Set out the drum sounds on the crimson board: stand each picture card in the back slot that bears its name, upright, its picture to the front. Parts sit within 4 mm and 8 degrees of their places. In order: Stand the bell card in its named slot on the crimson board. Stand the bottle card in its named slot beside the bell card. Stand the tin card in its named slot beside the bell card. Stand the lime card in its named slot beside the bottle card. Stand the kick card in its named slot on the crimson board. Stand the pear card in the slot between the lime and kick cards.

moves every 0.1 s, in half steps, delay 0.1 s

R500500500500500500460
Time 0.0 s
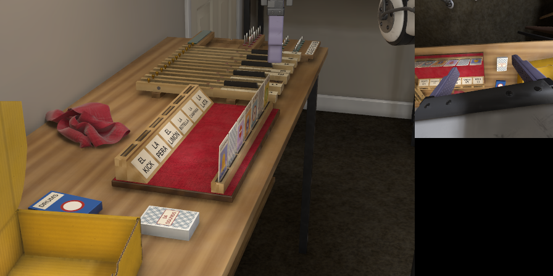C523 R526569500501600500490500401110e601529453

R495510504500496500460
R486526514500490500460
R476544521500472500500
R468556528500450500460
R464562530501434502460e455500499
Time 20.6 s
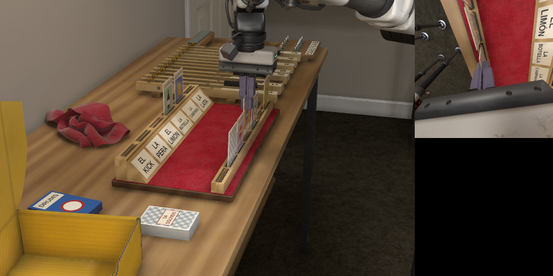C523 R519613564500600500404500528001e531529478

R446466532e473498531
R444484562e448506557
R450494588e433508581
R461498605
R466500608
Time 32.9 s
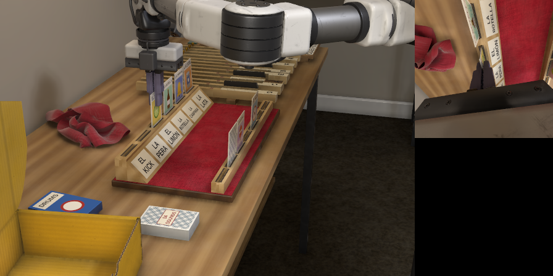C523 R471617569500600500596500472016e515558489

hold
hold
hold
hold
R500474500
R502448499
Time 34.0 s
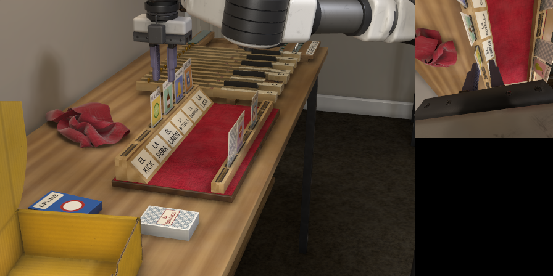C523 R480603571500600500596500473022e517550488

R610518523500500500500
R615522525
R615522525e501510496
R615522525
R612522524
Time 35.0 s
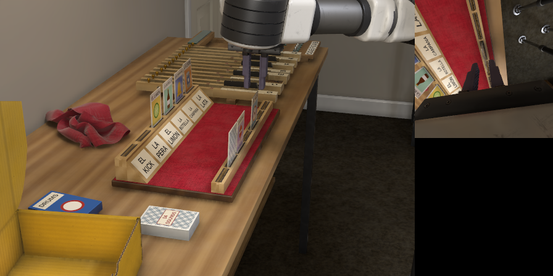C523 R524611579500600500596500473022e516551489

hold
R499514503
R499528503
R499544503
R500550500
R502544499
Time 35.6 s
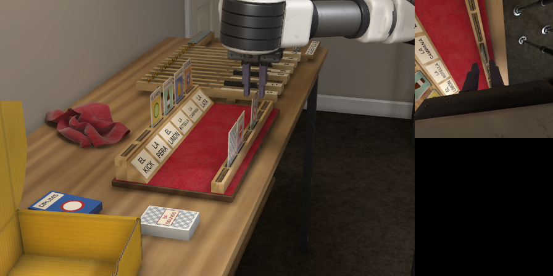C523 R524618580500600500596500473022e515555490

R500530500
R500516500
hold
hold
R500498500500500500478
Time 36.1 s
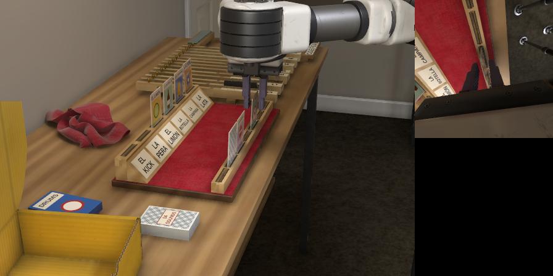C523 R524623579500600500596500473022e515557490

hold
hold
hold
hold
hold
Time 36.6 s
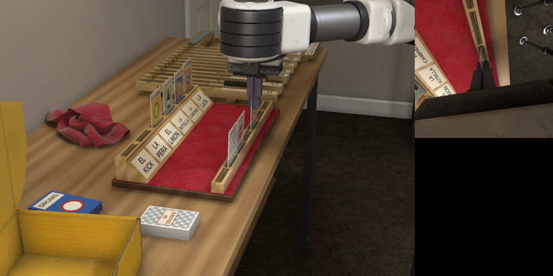C523 R524622580500600500596500473001e515557490

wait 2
R500480500
R498456501
R490434501
R478428504e503474501
R456444503
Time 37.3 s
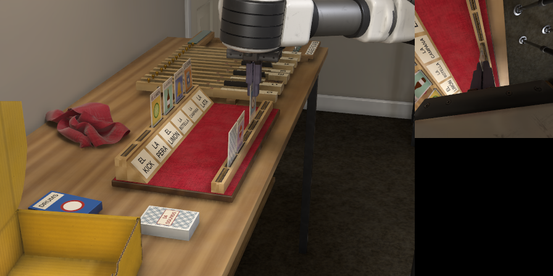C523 R522611580500600500596500473001e516551489

R435468497
R422486470
R418494442
R421498420
R422500413
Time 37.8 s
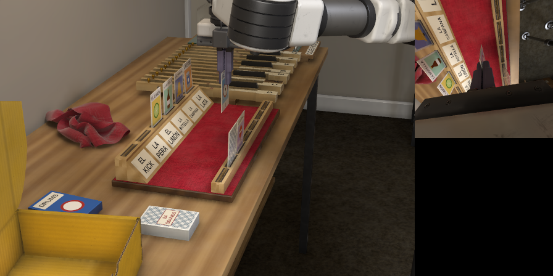C523 R504607571500600500596500473001e521552482

R424502412
R424502412
R426500412
R426500412
R426500412
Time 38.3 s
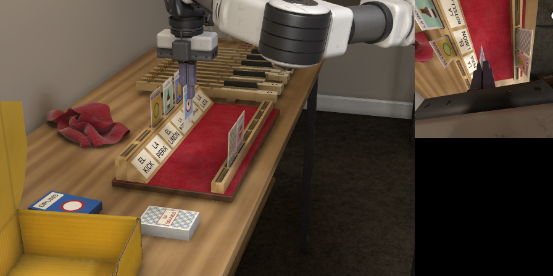C523 R485607549501600500596500472001e531554471

R425500414
R420504424
R415510439
R422514466
R439516490
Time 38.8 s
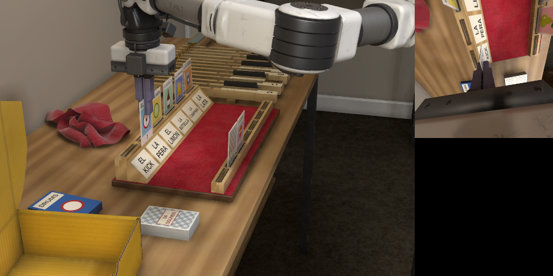C523 R465609532501600500596500473001e531555470

R465510504
R486504503
hold
hold
hold
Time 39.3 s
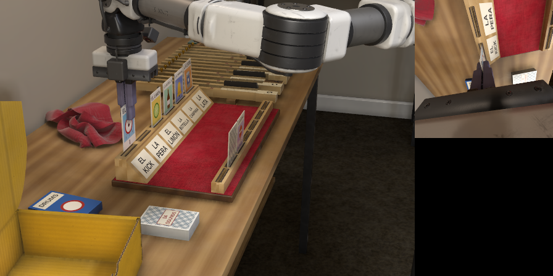C523 R461610533500600500596500472001e529555473

R499506503
R497510503500502500500
R497518503
R498520501
R500522500
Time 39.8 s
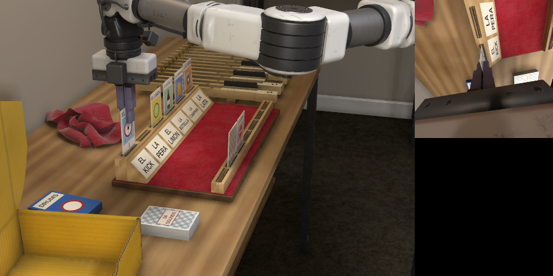C523 R460613533500600500596500472001e528557473

R502520499
R502518499
R500514500
hold
hold
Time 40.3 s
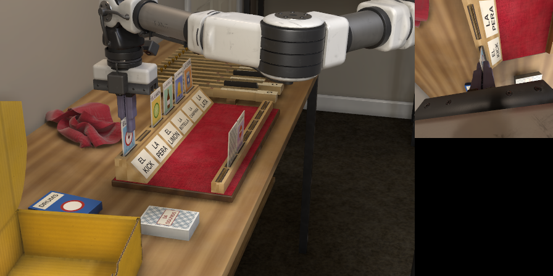C523 R461616533500600500596500472001e528559473

R500502500500500500521
hold
hold
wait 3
R500500500
hold
